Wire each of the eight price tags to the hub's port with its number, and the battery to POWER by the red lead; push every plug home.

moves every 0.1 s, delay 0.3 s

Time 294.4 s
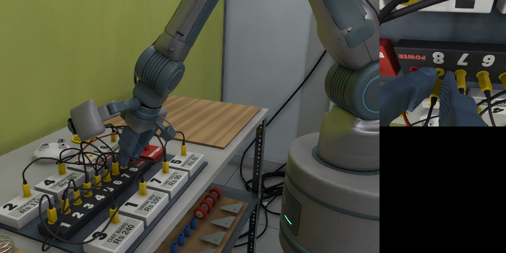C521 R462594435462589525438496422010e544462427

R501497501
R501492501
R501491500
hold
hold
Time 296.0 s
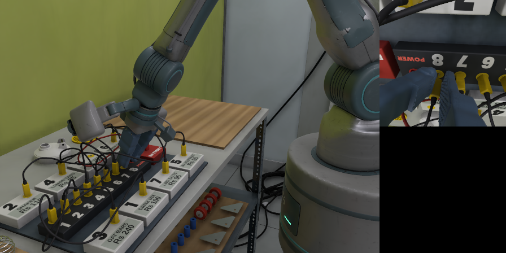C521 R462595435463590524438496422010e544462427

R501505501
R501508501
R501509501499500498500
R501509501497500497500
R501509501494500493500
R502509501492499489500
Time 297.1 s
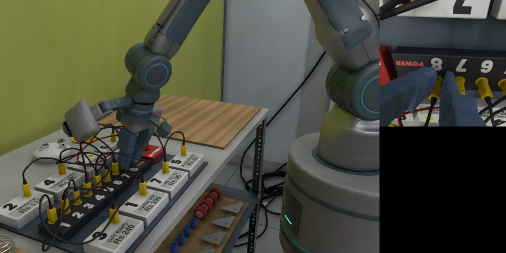C521 R463596434477596514438496422010e540464431

hold
hold
R501510501495499494500
R501511501492499490500
R501512501494500494500
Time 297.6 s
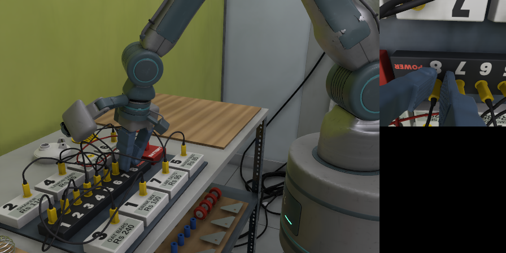C521 R464597434479597512438496422010e540464431

R501513501499500500500
hold
hold
hold
R501506501499500499500
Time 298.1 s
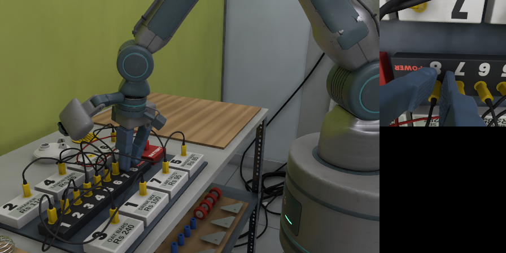C521 R464597434484598508438496422010e538465432

R501500501500500500510
R501499501500500500508
R501499501
hold
R503496501
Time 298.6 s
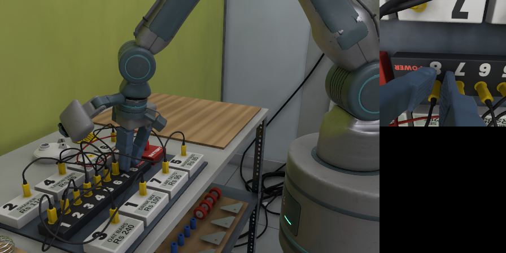C521 R464598434484598509438497422020e539465432

R504488498
R507477496
R508463494
R508454493
R508449494
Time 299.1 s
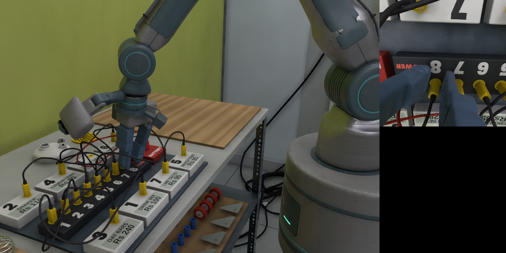C521 R465593433484598508438496422018e542462431

R509448495
R509448497
R509448499500499499500
R508451505501497497500
R507457513501494495500
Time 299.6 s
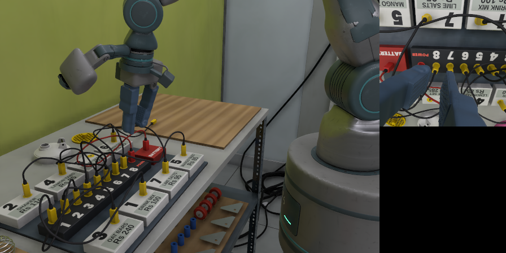C521 R469567430484598508438496422018e560453432

R504467525502489491500
R502477536504485487500
R501488542505482484500
R500496545506479482500
R500500547506478480500
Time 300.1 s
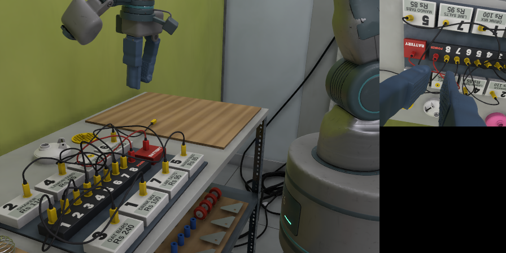C521 R472547440495599510451506413018e565452434

R500502547506477480500
R500505546507477480500
R500508546507477480500
R500512545507477480500
R500515544507476480500
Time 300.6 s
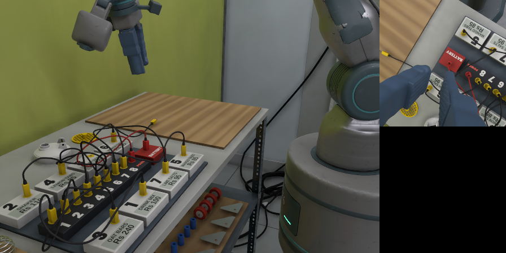C521 R472546464523595523495525403018e548459440

R499519541507476480500
R499522539507477481500
R499526538507477481500
R499527537507476480500
R498528535507476480500
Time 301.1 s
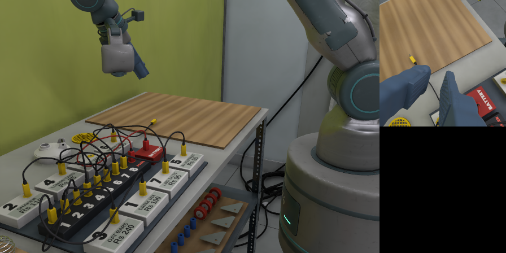C521 R471555487541579547545527415018e532470444

R497529534506476481500
R498530534506476481500
R498530533506477481500
R499532529506479483500
R500534526505481486500
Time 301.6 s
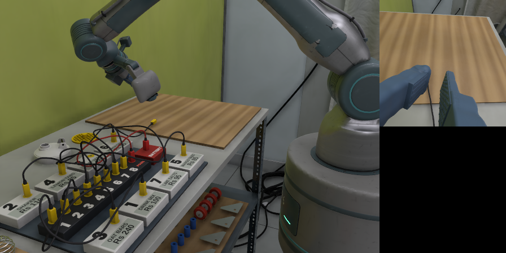C521 R469570506540557572583511445018e522480447

R502533519504485489500
R503529512503489492500
R502518504501494495500
hold
hold
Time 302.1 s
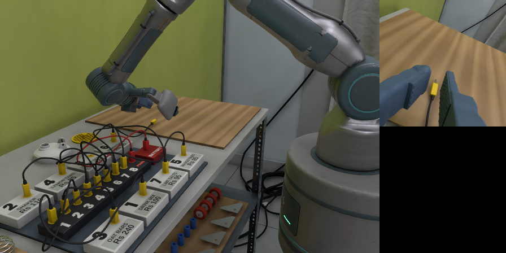C521 R469587519529542586596491472018e514490450

hold
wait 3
R501498498
hold
hold
hold
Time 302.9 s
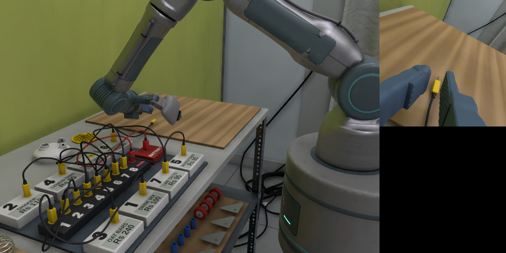C521 R469588519528541587596489474018e514491450

R507510507501501500500
R512521514501502500500
R512524516501502500500
R510519513
R508514509
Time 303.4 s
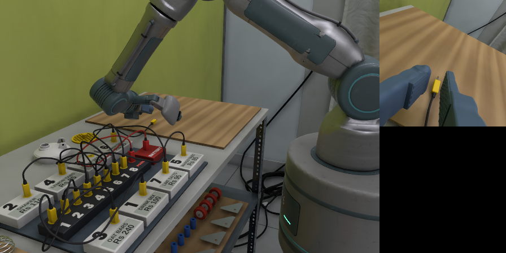C521 R471591521529541587596489473018e512494452

R506509507
R503504503
hold
hold
R502501500500500500482
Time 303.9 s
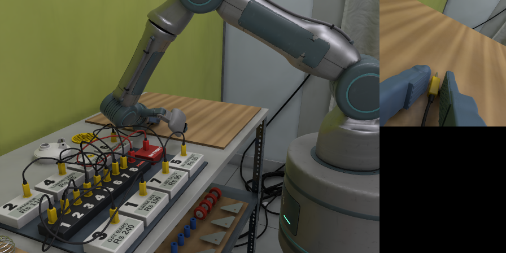C521 R474600526530540587595490472017e510498456

hold
hold
hold
hold
hold
R502499500
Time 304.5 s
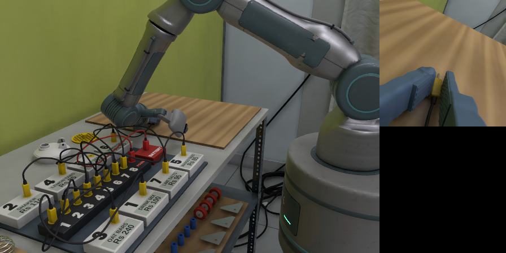C521 R474600526530540587595490472011e510498456

R500489498499499499500
R498477495497498499500
R494466488492495498500
R492463482487491495500
R489462478483488493500
R487462475479486492500
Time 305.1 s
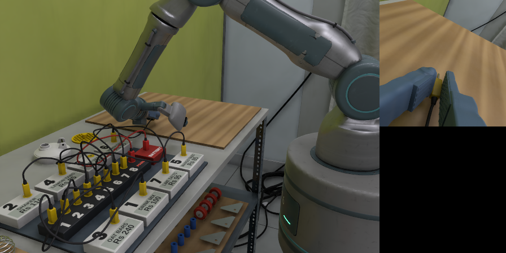C521 R473592524527544585596487476010e515491454

R484465471476484491500
R482469467475483490500
R480476462474482489500
R478483458474482490500
R478489456474483490500
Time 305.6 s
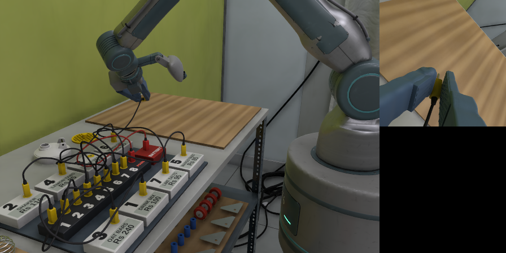C521 R466574511516571568594468511010e530472449

R478494455474483489500
R478497454474483489500
R479498453474483490500
R479498453474483490500
R480500454474483489500
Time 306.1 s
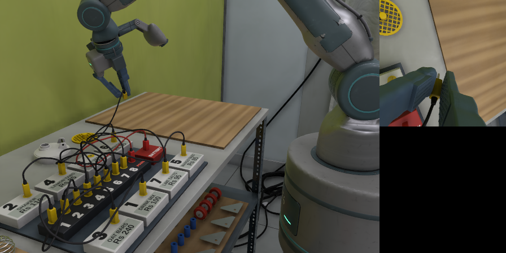C521 R453568488516593534576467555010e529473448

R480504454475483489500
R481509455476485490500
R484519461480487492500
R489529470484490493500
R495533482490494495500
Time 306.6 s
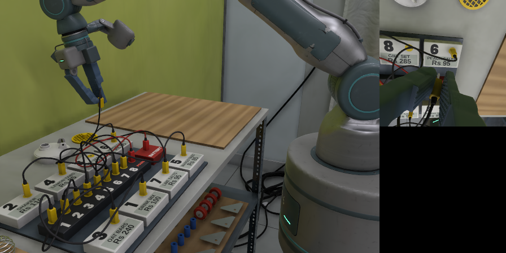C521 R442569464529596497549488586010e515489449

R499530492495498498500
R501517497498500500500
hold
hold
hold
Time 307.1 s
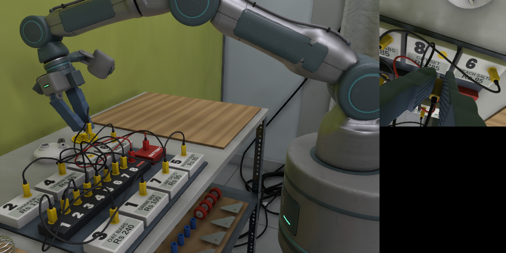C521 R438583455537592484540500592010e506504449

hold
hold
R503500499
R509501497500499499500
R515504494
R512511495500500499500
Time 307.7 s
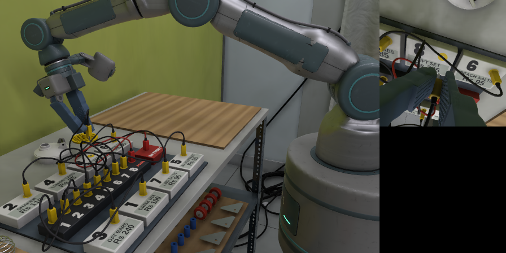C521 R438584455537592484540500592010e506504449

R506517498
R501520500
R499517500
R493509503
R488503505
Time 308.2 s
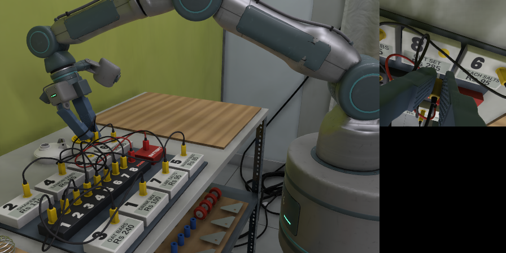C521 R442590454539591484539499592010e506503449

R491500504
R497500501
R501499500
R502501499
R502503499
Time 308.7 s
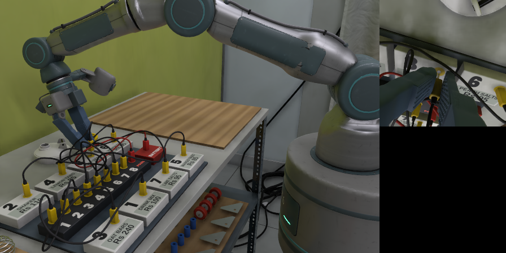C521 R438594455539591484539499592010e503510450

R501505499
R502505500
hold
R502502500
hold
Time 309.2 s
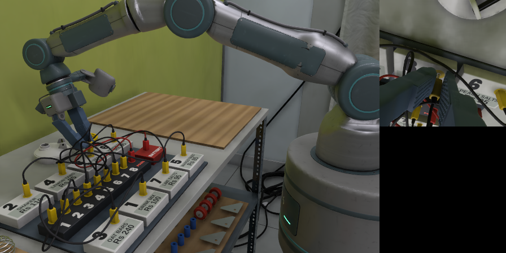C521 R438595455538591484539500592010e503511450

hold
R502504500
R502507500
R502508500501500501500
R502508500502500504500
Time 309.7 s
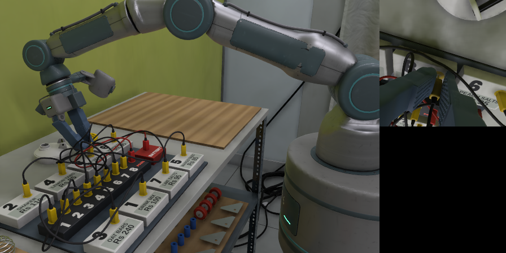C521 R438595455538591484539500592010e503511450

R501509500504500508500
R500509501505500511500
R500509501506500512500
R500508501506500513500
R499508501507500514500
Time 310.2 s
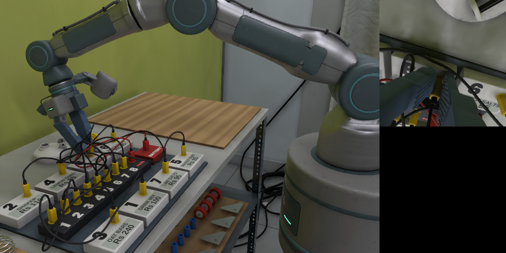C521 R437597455532594486540500592010e506504449

R499508502506500512500
R500508501503500506500
R501509501500500499500
R501509501
hold
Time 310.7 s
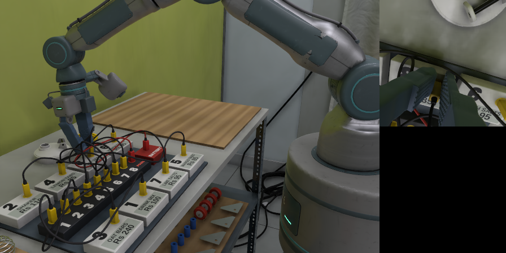C521 R436597456511599495540500592010e513492446

hold
R501504500500500500500
R501500500500500499510
R502499500500500500507
hold
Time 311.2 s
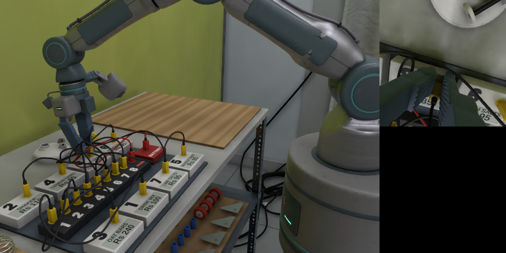C521 R436598456514599494540500592010e512493447

hold
R501496500
R498488501
R495477503
R493463504
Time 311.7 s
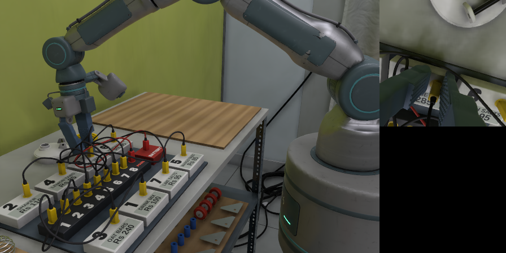C521 R436598456514599494540500592018e512493447

R493454504500499500540
R493448503500500500540
R493447501500502499540
R494447498498506497534
R496450491496511495500
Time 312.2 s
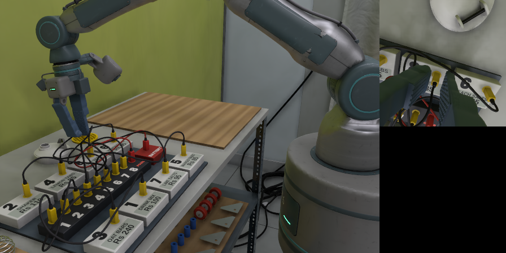C521 R433581458514599494539500592025e514490447

R501457478494517493500
R505465465493520491500
R508475455493522490500
R509485452493521490500
R509490457494517492500
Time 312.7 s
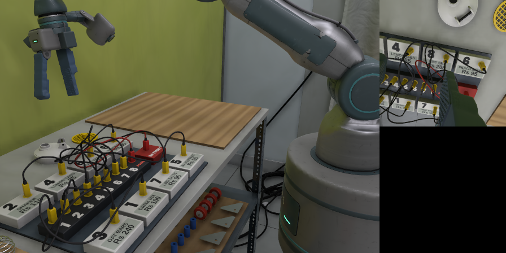C521 R431555452519597485557502582070e512493447

R507493467495513494500
R505496481496508497500
hold
hold
hold
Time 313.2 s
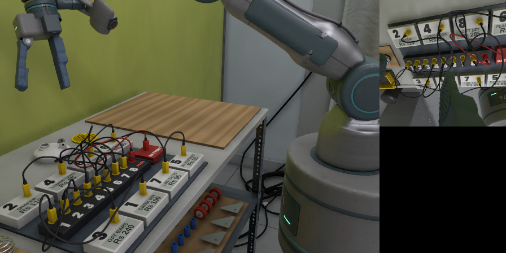C521 R434549432525592469579499561070e512492442

hold
hold
hold
hold
hold
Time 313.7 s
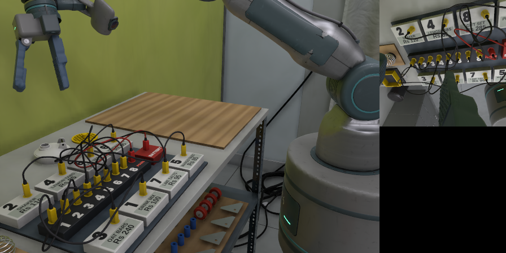C521 R434549431525591467580500560070e512491443

hold
hold
hold
hold
hold
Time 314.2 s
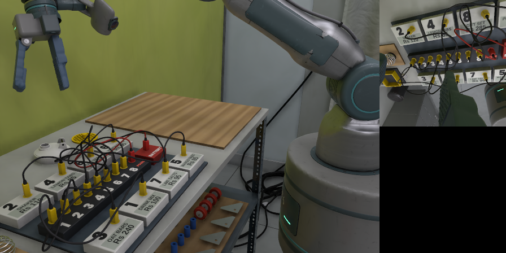C521 R434549431525591467580500560070e512491443

done
